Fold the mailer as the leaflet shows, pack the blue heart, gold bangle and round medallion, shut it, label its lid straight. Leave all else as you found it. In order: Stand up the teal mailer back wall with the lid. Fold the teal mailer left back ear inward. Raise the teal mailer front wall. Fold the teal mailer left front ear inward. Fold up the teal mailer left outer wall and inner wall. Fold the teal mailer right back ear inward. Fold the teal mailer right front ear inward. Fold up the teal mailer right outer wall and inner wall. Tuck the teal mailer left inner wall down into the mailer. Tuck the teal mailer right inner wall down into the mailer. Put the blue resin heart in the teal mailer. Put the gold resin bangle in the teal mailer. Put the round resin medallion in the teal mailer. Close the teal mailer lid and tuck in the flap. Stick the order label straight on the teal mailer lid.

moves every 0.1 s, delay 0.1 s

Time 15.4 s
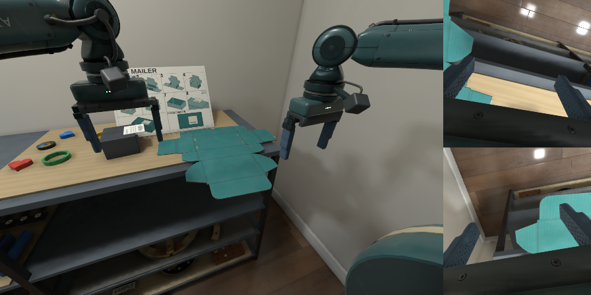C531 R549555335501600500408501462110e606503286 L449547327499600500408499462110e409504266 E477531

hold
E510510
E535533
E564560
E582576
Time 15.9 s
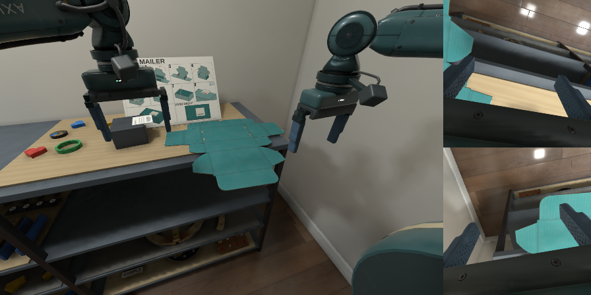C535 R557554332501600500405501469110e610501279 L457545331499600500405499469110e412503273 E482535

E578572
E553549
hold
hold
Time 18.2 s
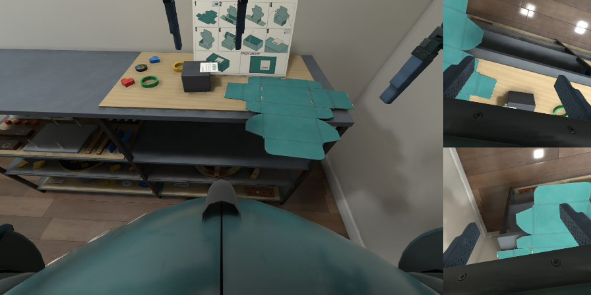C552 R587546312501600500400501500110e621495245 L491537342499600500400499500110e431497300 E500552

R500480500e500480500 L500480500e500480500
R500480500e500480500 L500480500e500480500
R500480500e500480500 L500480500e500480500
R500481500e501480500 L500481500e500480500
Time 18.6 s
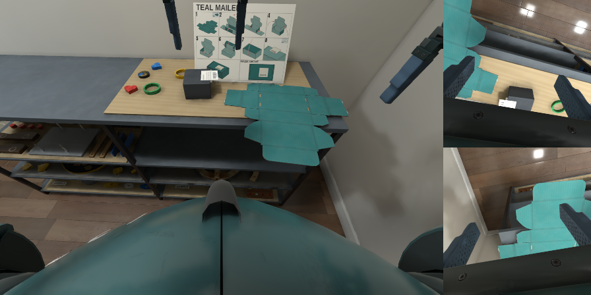C552 R587545312501600500400501500110e621495245 L491537342499600500400499500110e431497300 E500552

R500480500e500480500 L500480500e500480500
R500480500e500480500 L500480500e500480500
R500480500e500480500 L500480500e500480500
R500482500e501481500 L500483500e499481501
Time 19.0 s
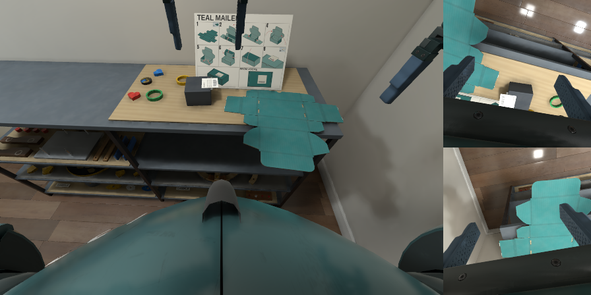C552 R587546312501600500400501500110e621495244 L491537342499600500400499500110e431497300 E500552

R500487500e502483501 L500487500e498483501
R500493500e501490501 L500493500e499489501
hold
hold
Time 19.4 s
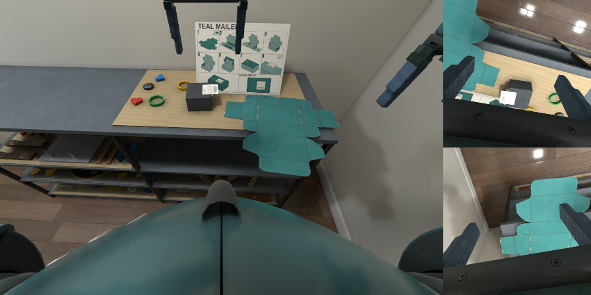C552 R587548312501600500400501500110e621495245 L491539342499600500400499500110e431496301 E500552

hold
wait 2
B501499500
B505495499
B510490499
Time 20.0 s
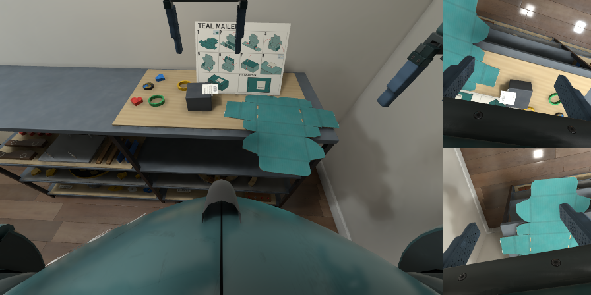C552 R587547312501600500400501500110e621495245 L491539342499600500400499500110e431496301 E500552

B516485498
B521480497
B526475496
B529472496
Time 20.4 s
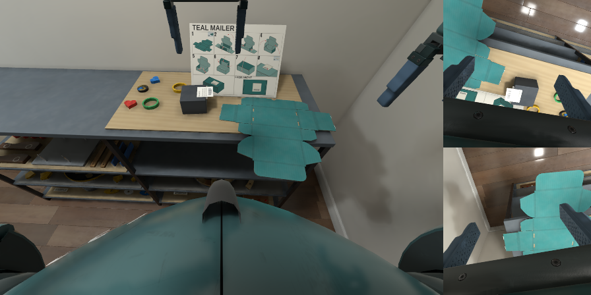C552 R587547312501600500400501500110e621495245 L491538342499600500400499500110e431496301 E500552

B532469496
B535466495
B538464495
B539463495
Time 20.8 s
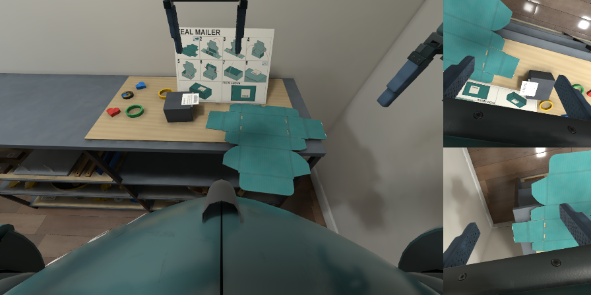C552 R587547312501600500400501500110e621495245 L491538342499600500400499500110e431496301 E500552

B539462495
B538462495
B537464495
B535466495
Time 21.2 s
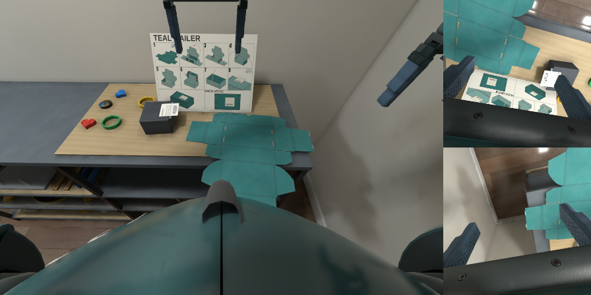C552 R587547312501600500400501500110e621495245 L491539342499600500400499500110e431496300 E500552

B533468495
B530472496
B526476497
B521480497
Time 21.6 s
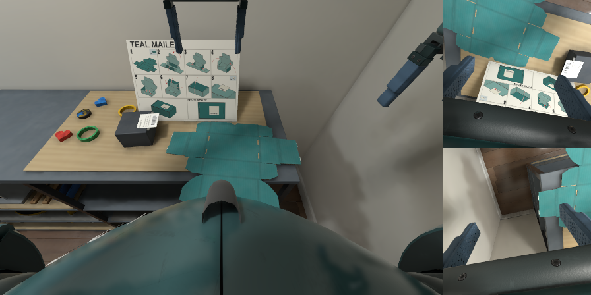C552 R587547312501600500400501500110e621495245 L491539342499600500400499500110e430496300 E500552

B516484498
B511489498
B505495499
hold
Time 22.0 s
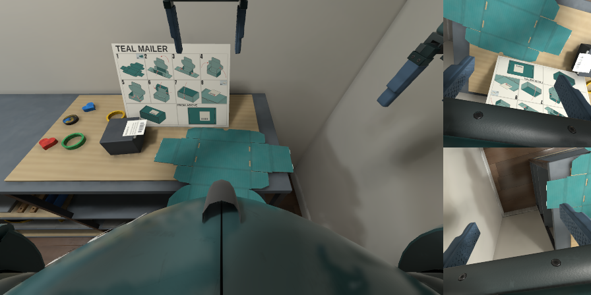C552 R587547312501600500400501500110e621495245 L491539342499600500400499500110e430496300 E500552

hold
hold
hold
hold
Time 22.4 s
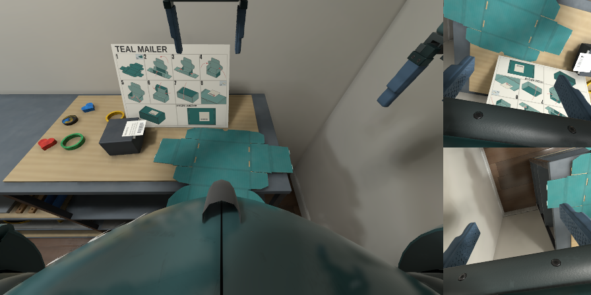C552 R587547312501600500400501500110e621495245 L491538342499600500400499500110e431496301 E500552

hold
hold
R500501501
R501503503501499500500
R503507505502497500500e501502499
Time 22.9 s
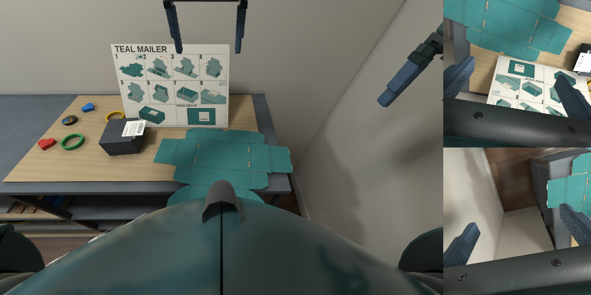C552 R587547312501600500400501500110e621495245 L491538342499600500400499500110e431496301 E500552

R505511508504495501500e502503499
R507516513506493501500e503504498
R508520516508491500500e504506499
R510525518509488499500e504507499
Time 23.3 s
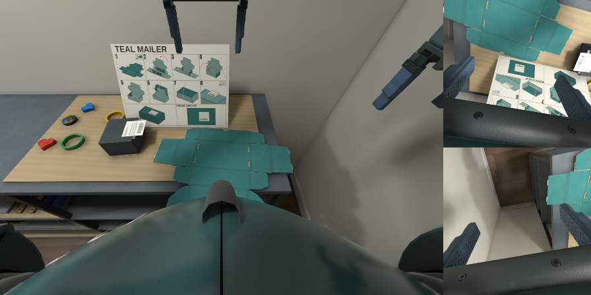C552 R589552315500600506400500493110e622496245 L491538342499600500400499500110e431496300 E500552

R511528519510486499500e505508498
R512531520512483499500e505509498
R512533520513481498500e506510497
R510535519514478496500e506511497
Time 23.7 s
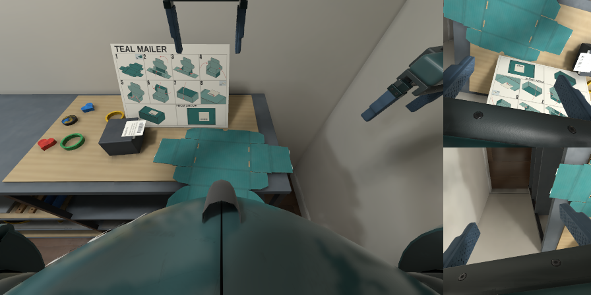C552 R594564323499598520404504472110e624499244 L491538342499600500400499500110e431496300 E500552

R508536518515476495500e507513497
R505537515516473495500e507513496
R501537510517471494500e506513496
R496536506518469493500e506514496
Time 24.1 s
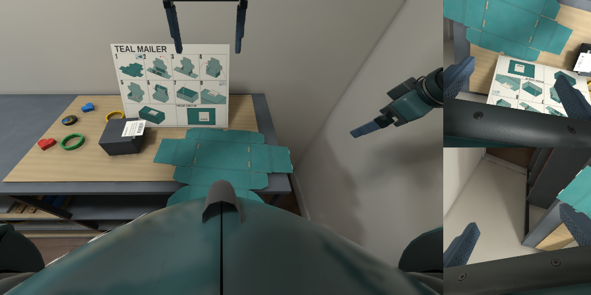C552 R597579331494592539420519443110e627505243 L491538342499600500400499500110e431496300 E500552

R489536500519468493500e506515497
R483536493519467494500e506515497
R476535484519465494500e506517496
R470534475520465494500
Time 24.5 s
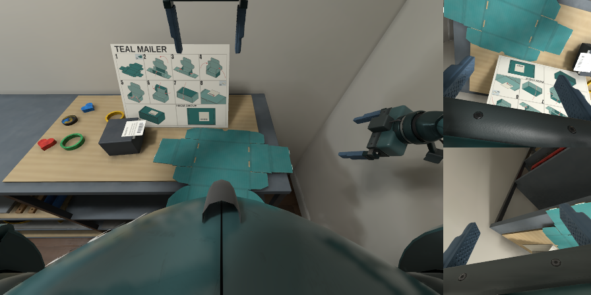C552 R593596331479580556457543421110e629511242 L491538342499600500400499500110e431496300 E500552

R464530468521466496500
R458524461522467499500e505518497
R455516455522469501500
R454508451523472503500
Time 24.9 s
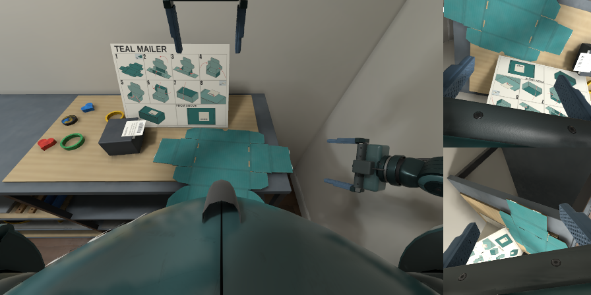C552 R578608317453564560501569427110e632519240 L491538342499600500400499500110e431496300 E500552

R455500450523475505500
R458493450522479507500
R461488451521482508500
R466483454520485509500
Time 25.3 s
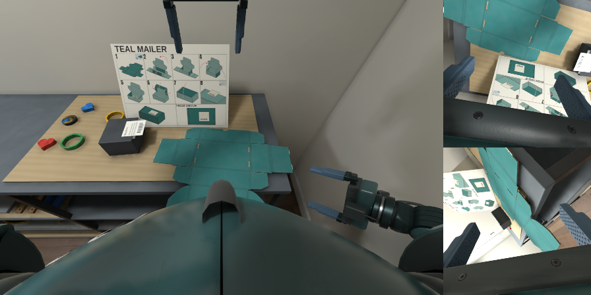C552 R557609293425537554517591462110e633527239 L491538342499600500400499500110e431496300 E500552

R472480459518489510500
R478479464515492509500e501509495
R483480470513494508500
R487481477511495508500
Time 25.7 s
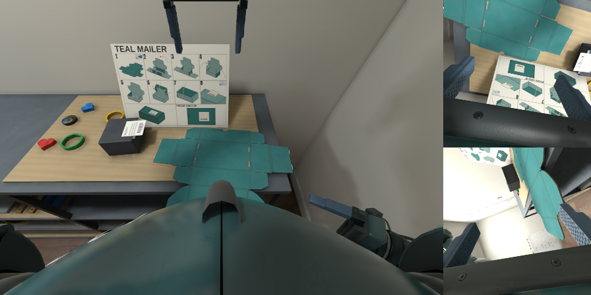C552 R546601278414515549509599486110e634531238 L491538342499600500400499500110e431496300 E500552

R491486482508497506500
R494491489505498504500
R497495494503499502500
hold
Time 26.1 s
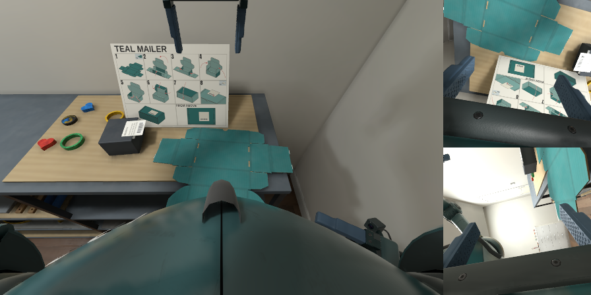C552 R542595270411501546501600499110e634533237 L491538342499600500400499500110e431496300 E500552

hold
hold
R497534505499500500460 L502516498500478505500
R492566510499500500460 L503532496500457509500
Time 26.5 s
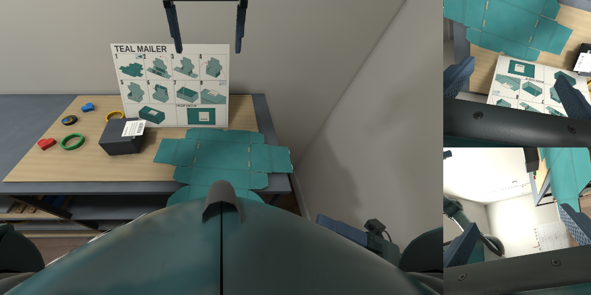C552 R542594269411500545500600500110e634533237 L491538342499600500400499500110e431496300 E500552

R485573516500501501460 L505539495500448511500e519501503
R481560519500501500460e483565504 L504537495501447511500e521501503
R486535513499500499460 L502537495501447511500e522505505
R495512505499500499460 L502538495500447511500e522510506
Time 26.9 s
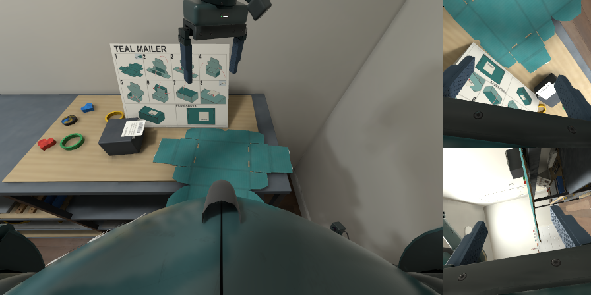C552 R536621275411499546499600500082e629563237 L492553340485599495425486436110e438497302 E500552

R500502501500500499463 L503538495501447511500
R500500500500500500500 L504537495501447511500
L503537495501447511500
L503537495500448511500
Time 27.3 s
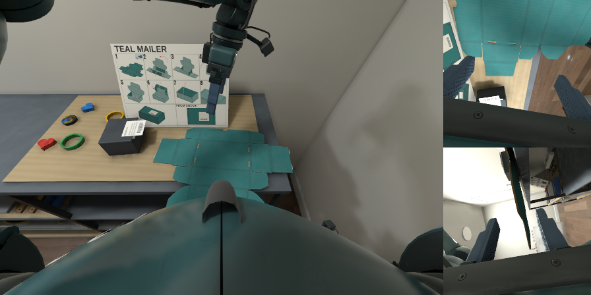C552 R535625276411500546500600500046e628566238 L493569338478596481495480402110e447502305 E500552

L503537495501448511500e510517506
L503537495501447511500e502521508
L503537495501447511500e495524509
R500500500 L502539496501448511500e490527509
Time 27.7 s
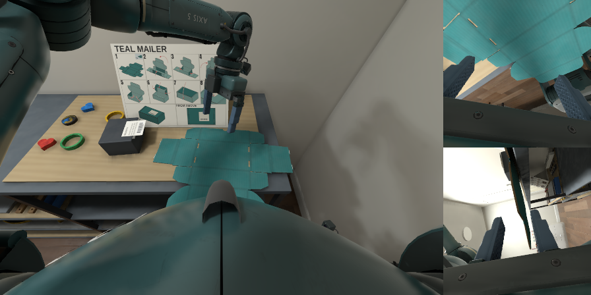C552 R535625276411500546500600500036e628566238 L495585336483593466568486428110e450511308 E500552

L502544496501451510500e489527508
L502549496500457509500e491532508
L502555498500473506500e498536506
L501555500501489502500e499540504
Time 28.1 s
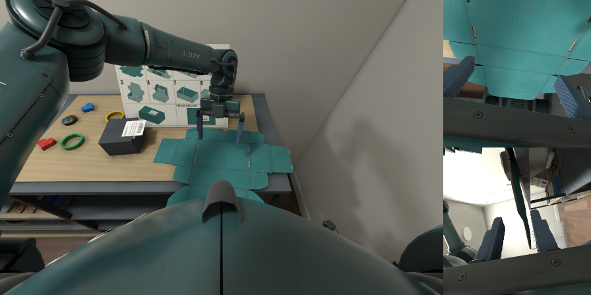C552 R535624276411500546500600500036e628566238 L496604334496591459600500490110e447523311 E500552

L500535500e498528502
L500512500
L500500500500500500500
hold
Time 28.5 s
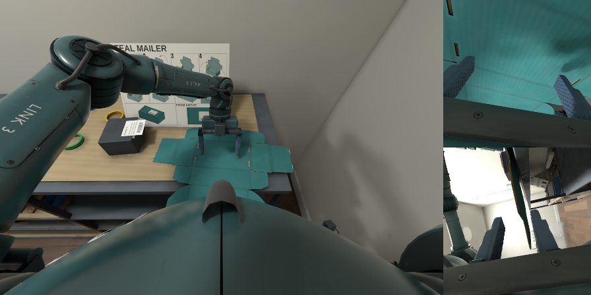C552 R535624276411500546500600500036e628565237 L496619333498591459600502500110e446534312 E500552

L500500500
R497500501
R482500509 L501501500
R465500518 L502502499
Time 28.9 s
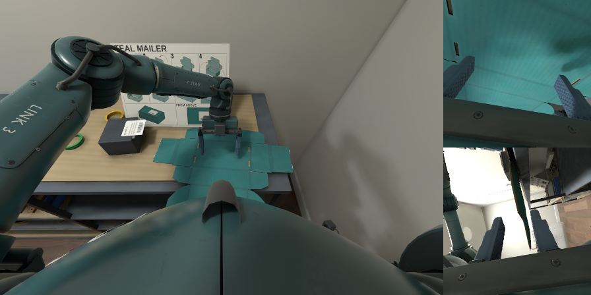C552 R534624276411500546500600500036e628565238 L496619333498591459600502500110e446534313 E500552

R457500522
R460499520500500500464
R475499512
R491500504
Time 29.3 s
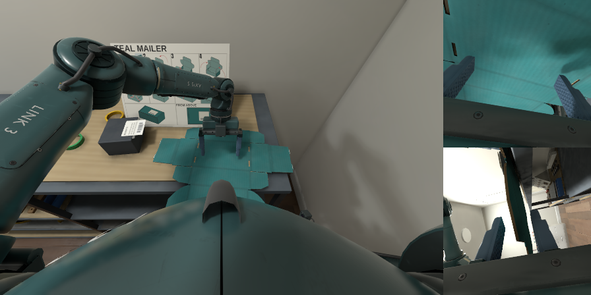C552 R518624284411499546499600500032e622577240 L496619333498591459600502500110e447535312 E500552

hold
R501500500
hold
hold
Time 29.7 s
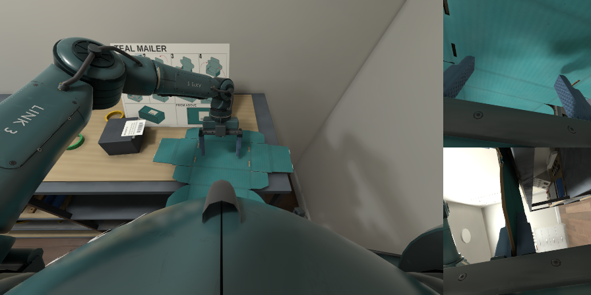C552 R516624286411500546500600500003e621579240 L496619333498591459600502500110e447535313 E500552

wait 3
R502500499500499500500
R512500497500497500500
R523500494500495500500
R529500493500494500500
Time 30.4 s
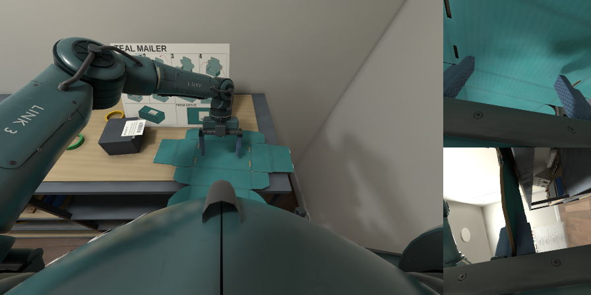C552 R518624285410500544500600500002e622577241 L496619333498591459600502500110e447535313 E500552

R528500493500494500500 L500501500
R517500496500496500500 L500507500
R506500499500499500524 L500514500
R500500500 L500517500
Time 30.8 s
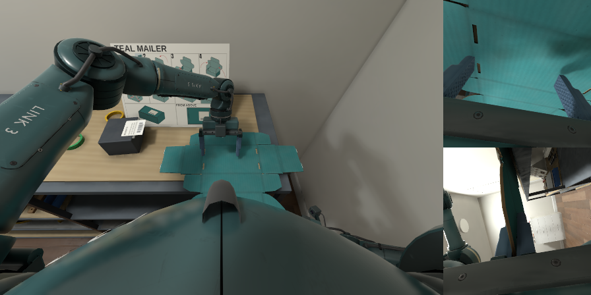C552 R529624282407500536500600499003e627569242 L496621333498591459600502500110e447537313 E500552

L500516500
L500513499
R504501500
R525501492
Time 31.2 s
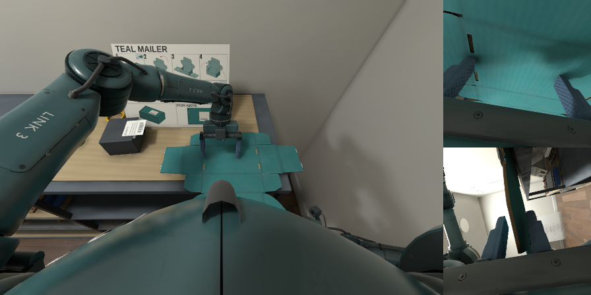C552 R529624283407500537500600500026e627569243 L497624334499591459600501500109e448539313 E500552

R547501484502500500474
R549504486513499496500
R538507494527498491500
R523509504540497487500e499501503
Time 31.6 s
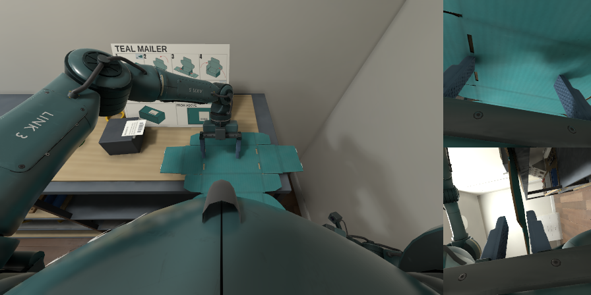C552 R544625277407500536502600507026e630561240 L497624334499591459600501500109e448538313 E500552

R511511510548496484500
R505513513551496483500
R501513513550496483500
R484507515540497486500
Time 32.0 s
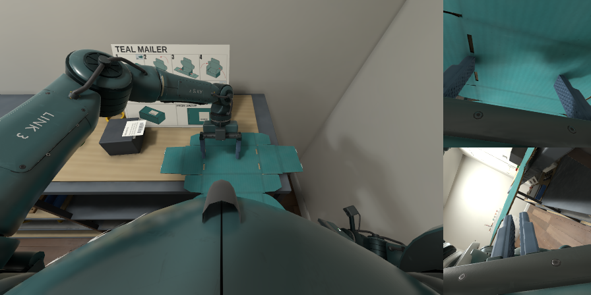C552 R551630280404498529519571567004e629564241 L497624334499591459600501500109e448539313 E500552

R464502517528498490500
R450497517515499495500
R449494515
R467495509e493511508
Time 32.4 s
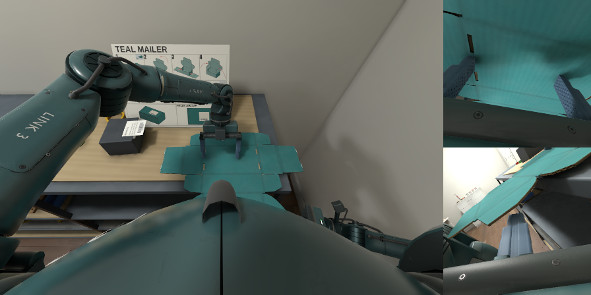C552 R538631286403500525524531592000e625572243 L497624334499591459600501500109e448539313 E500552

R488498504
hold
hold
R501501501
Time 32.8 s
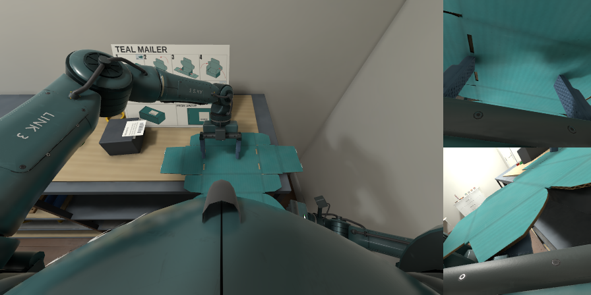C552 R529630288403500525524531592000e623575245 L497624334499591459600501500109e448539313 E500552

hold
R501502502
hold
R501501502
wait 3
R498483500504500498500
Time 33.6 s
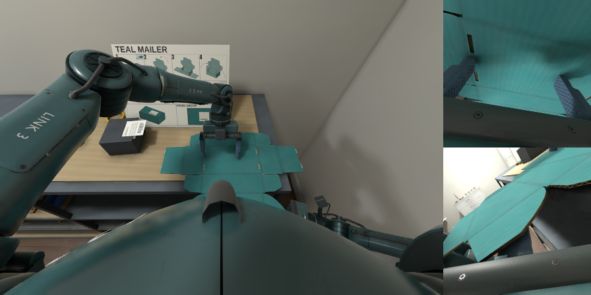C552 R529630288403500525524531592000e623575245 L497624334499591459600501500109e448539313 E500552

R495467500509501495500
R494462506512503494500
R494466515512503493500
R496475528512502491500
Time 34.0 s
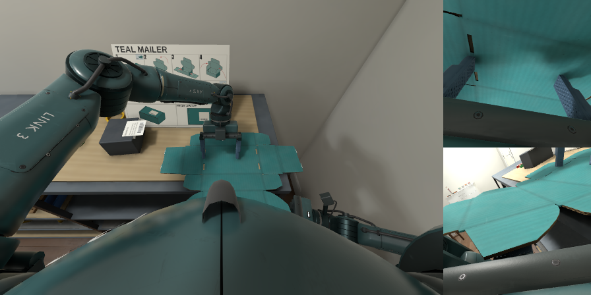C552 R527618290404503528528517594000e628566243 L497624334499591459600501500109e448539313 E500552

R496486538510503489500
R497499544504506489500
R496507545499509488500
R493506545494516485500
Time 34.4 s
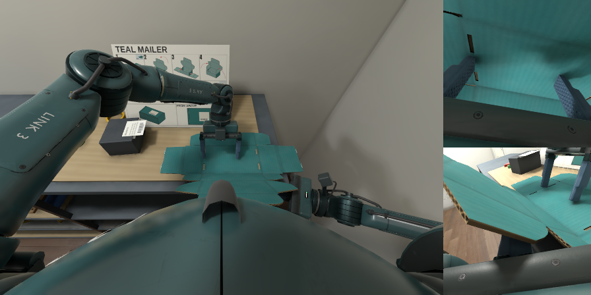C552 R526613302406513533533502594000e628565246 L497624334499591459600501500109e448539313 E500552

R491502544491523483500
R489501539489525484500
R489501531489522486500e480533510
R493500519493513492500e485523508
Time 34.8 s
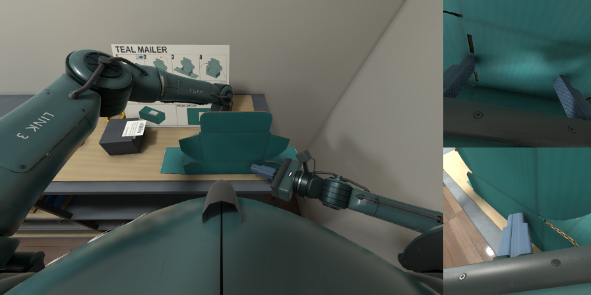C552 R522614319425537555559500581000e624572250 L496624334499591459600501500109e448539313 E500552

R500500508499504498500
R516502496504493505500
R530503486508485509500
R530505485505485505500
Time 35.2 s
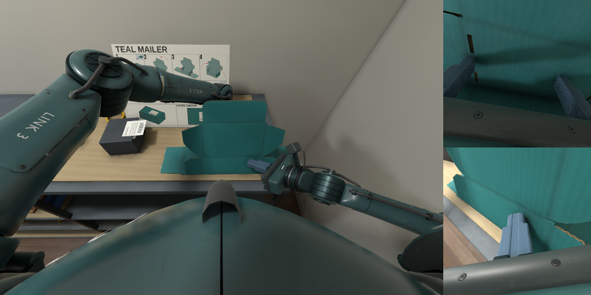C552 R523613321430542558564501577000e623574251 L497624334499591459600501500109e448539313 E500552

R520505490501488499500
R514505495499491495500
R513506496499491495500
R513506495498491495500
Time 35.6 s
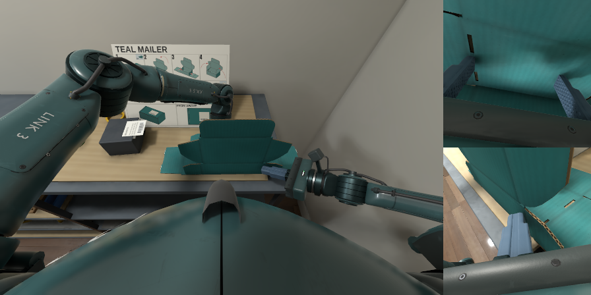C552 R532614315420539545548498588000e630556253 L497624334499591459600501500109e448539313 E500552

R514505495498492494500e502479507
R513506494498491493500e502483504 L500513499501500501500
R511507494497490490500 L500513499502500501500
R510507495496489488500 L500513499503500501500
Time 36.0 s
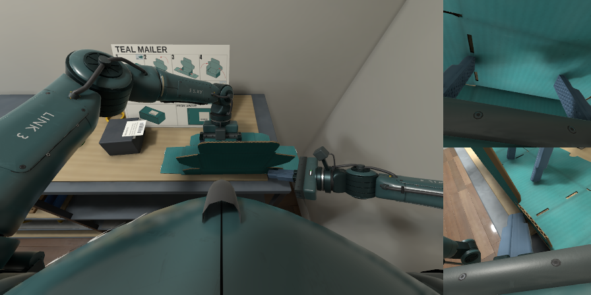C552 R536616313418546533536496593000e630548257 L497624334499591459600501500109e448539313 E500552

R509506496496489487500e497479515 L500513499504500501500
R510507496496490487500e497484512 L500513499504500502500
R510507495496490487500e497485512 L500513499503500501500
R510505498496488486500e494485515 L500513499504500501500
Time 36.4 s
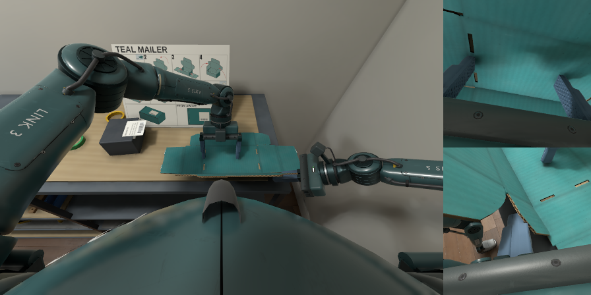C552 R540618310424562518520496598000e629539262 L497624334499593464600501500109e447537313 E500552

R510502507495486483500e490486523 L500513499507499502500
R503497518495487484500e486489530 L500513500509499502500e494499500
R488491528497492491500e484497531 L500513500510499502500e494501501
R473490530499497497500 L500513500510499502500
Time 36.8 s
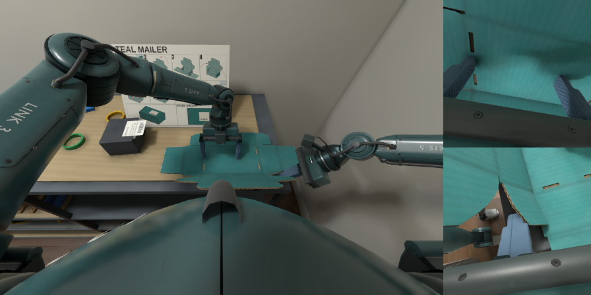C552 R544618312438578501501500600000e626533272 L497624334499596473600501500109e444533313 E500552

R462496521e480506532 L500513500510499502500
R458503509 L500513500508499502500
R460507495 L500513500504499502500
R469506489
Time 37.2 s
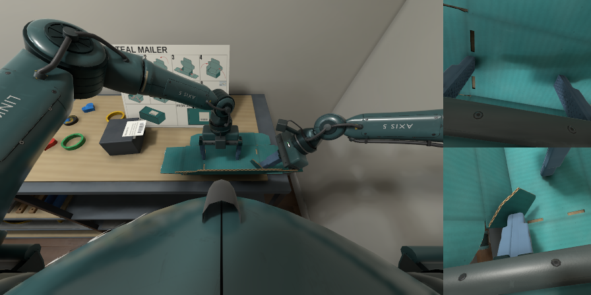C552 R530616321440580499498500600000e617535285 L497625334499599487600501500109e442529313 E500552

R484504492
R502498503
R524488517
R537482530500500498500
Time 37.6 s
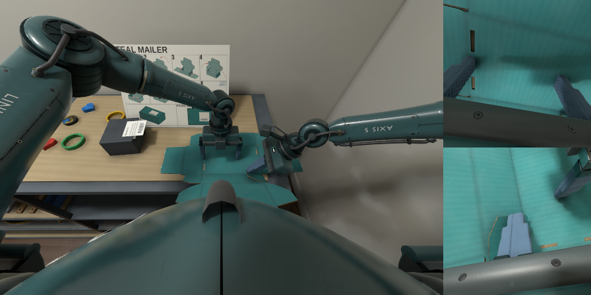C552 R522616318440580499499500600000e613534290 L497625333499599488600501500109e442529313 E500552

R536484540500500494500
R525492550500500487500
R511504561501501478500e459479540
R501513568502501472500
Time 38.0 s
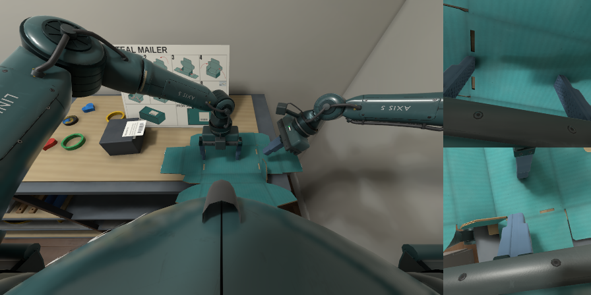C552 R536610333448585500499500600000e614532288 L497625334499599488600501500109e442529313 E500552

R497516570502500469500
R493519565502500471500
R484524552502501478500
R480530536501501485500
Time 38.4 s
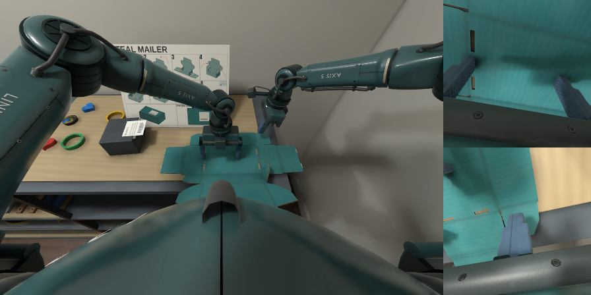C552 R535615361486599502499498600000e585528308 L497625333499599488600501500109e442528313 E500552

R485531518
R492526506501500498500
R498515502
R499509502
